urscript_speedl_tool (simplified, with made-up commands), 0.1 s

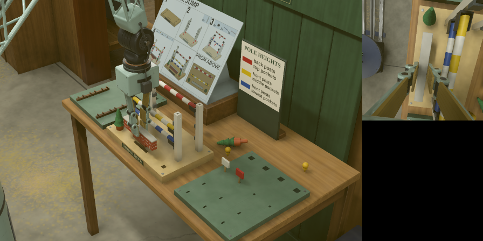R -148 1044 1493, -2 100 1, 80 1 60, 22. Camera 1938, 0 56 83, 100 1 0

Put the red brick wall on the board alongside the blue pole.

speedl(in_tool([0.002, 0.002, 0.007, 0.01, 0.02, 0.00]), a=5)
rq_move(255)
